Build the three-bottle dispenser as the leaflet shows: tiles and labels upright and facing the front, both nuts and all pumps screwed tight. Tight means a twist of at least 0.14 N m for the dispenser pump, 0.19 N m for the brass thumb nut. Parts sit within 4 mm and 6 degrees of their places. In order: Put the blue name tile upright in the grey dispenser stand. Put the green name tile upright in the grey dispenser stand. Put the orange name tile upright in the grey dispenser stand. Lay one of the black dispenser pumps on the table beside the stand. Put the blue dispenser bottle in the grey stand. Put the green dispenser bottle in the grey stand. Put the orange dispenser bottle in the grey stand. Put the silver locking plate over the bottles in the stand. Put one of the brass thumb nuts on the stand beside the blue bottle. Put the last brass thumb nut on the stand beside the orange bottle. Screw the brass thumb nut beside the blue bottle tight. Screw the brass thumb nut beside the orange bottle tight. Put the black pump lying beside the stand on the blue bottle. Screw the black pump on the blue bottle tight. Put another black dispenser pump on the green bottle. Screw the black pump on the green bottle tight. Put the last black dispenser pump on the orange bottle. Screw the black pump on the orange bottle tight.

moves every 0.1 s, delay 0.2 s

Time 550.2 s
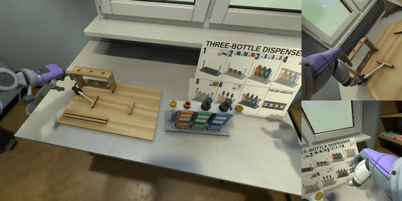C554 R620582309458578546574500568039t514520624i523574625m507574626r490540566e624537195 L412613356500594534444528422028t515483624i515423626m507456574r490460566e391566249 E503554

L499527512
L500528511
L500527509
L500522506
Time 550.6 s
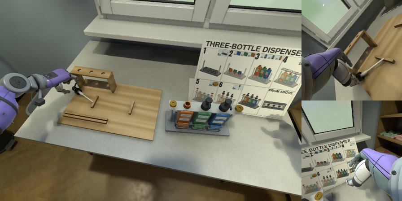C554 R620582309458578546574500568039t514520624i523574625m507574626r490540566e624537195 L412624360500594533444528422028t515483624i515423626m507456574r490460566e397572253 E503554

L500518504
L500513503
L500508502
L500503501
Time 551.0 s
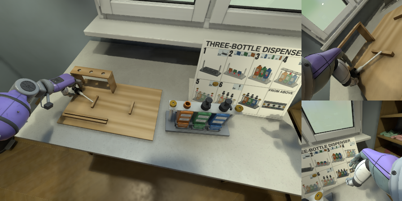C554 R620582309458578546574500568039t514520624i523574625m507574626r490540566e624537195 L412633363500594534444528422028t515483624i515423626m507456574r490460566e403577258 E503554

L500501500499500500500
hold
hold
Lt500497500i500503500
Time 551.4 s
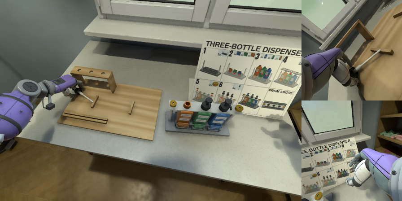C554 R620582309458578546574500568039t514520624i523574625m507574626r490540566e624537195 L412635363500594533444527422028t515483624i515423626m507456574r490460566e404578259 E503554

Lt500495500i500506500
hold
Lt500496500i500506500
Lt500496500i500506500
Lt500496500i500506500
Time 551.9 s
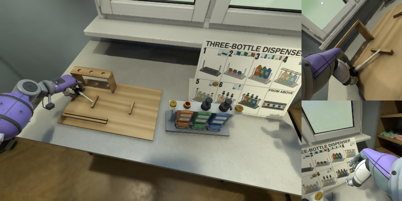C554 R620582309458578546574500568039t514520624i523574625m507574626r490540566e624537195 L412635363500595533444527422021t515478624i515429626m507456574r490460566e404578259 E503554

Lt500496500i500506500
Lt500498500i500504499
Lt501491498i501510497m500500498r500500498
Lt501484496i502516495m500500497r500500497
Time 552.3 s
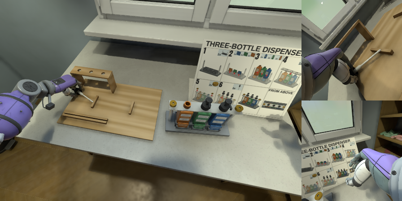C554 R620582309458578546574500568039t514520624i523574625m507574626r490540566e624537195 L412635363500594533444527422016t515476625i515433626m507456574r490460566e404578259 E503554

Lt502482495i503517495m500500497r500500497
Lt502481495i503518495m500500497r500500497
Lt501482495m500500497r500500497
Li502518494m500500497r500500497
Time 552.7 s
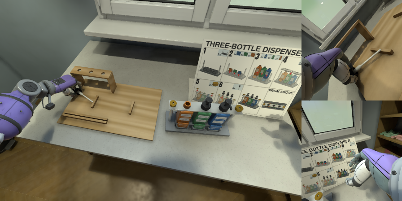C554 R620582309458578546574500568039t514520624i523574625m507574626r490540566e624537195 L412635363500595533444527422014t515475624i515435625m507456571r490460563e404578259 E503554

Lm500500497r500500497
hold
L500497499m500500497r500499497
L500494497
